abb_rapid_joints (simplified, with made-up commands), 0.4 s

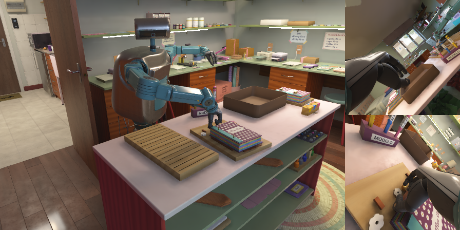R joints 102 56 -105 95 113 -44 -41, 542 -222 839, 0 1 -100, 39 92 1, 20, tips 17 23 106, 17 71 108, 6 44 74. L joints 93 110 -85 84 -7 74 90, 387 515 1038, 45 -50 -74, -49 56 -67, 14, tips 15 -32 124, 21 -61 126, 4 -61 125. Torso joints 216. Base. Camera 735 -1372 1385, -32 87 -38, 94 34 -3
T_ROB_R: MoveAbsJ [101.8,55.7,-104.6,94.6,113.2,-43.9,-41.0], v10, fine, tool0;
T_ROB_R: g_MoveTo 19.7;
T_ROB_R: Set_thumb [17.0,22.7,106.3];
T_ROB_R: Set_index [16.8,71.3,107.6];
T_ROB_R: Set_middle [6.1,43.5,74.4];
T_ROB_L: MoveAbsJ [93.0,109.8,-84.9,84.1,-7.2,73.7,89.8], v10, fine, tool0;
T_ROB_L: g_MoveTo 14.0;
T_ROB_L: Set_thumb [15.0,-32.4,124.1];
T_ROB_L: Set_index [21.2,-61.4,125.7];
T_ROB_L: Set_middle [4.0,-61.3,124.8];
Set_torso [215.6];
Set_base [0.0,0.0,0.0];

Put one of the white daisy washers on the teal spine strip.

T_ROB_R: MoveAbsJ [101.0,55.5,-104.5,94.3,113.0,-43.3,-41.4], v20, fine, tool0;
T_ROB_R: g_MoveTo 20.0;
T_ROB_R: Set_thumb [17.2,22.4,106.3];
T_ROB_R: Set_index [16.6,70.6,107.1];
T_ROB_R: Set_middle [6.1,43.6,74.2];
T_ROB_L: g_MoveTo 13.9;
T_ROB_L: Set_thumb [14.9,-31.7,124.1];
T_ROB_L: Set_index [20.9,-62.1,125.2];
